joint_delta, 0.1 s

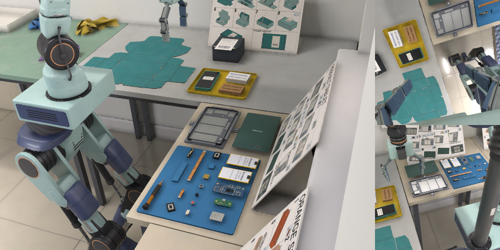R joints -52 10 2 108 -1 63 55, 276 331 1054, -1 -2 -100, -2 -100 2, 138. Torso joints 345. Base. Camera 889 -959 1642, -35 75 -57, 93 37 -8

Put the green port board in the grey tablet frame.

R500497500496500507500500 T474
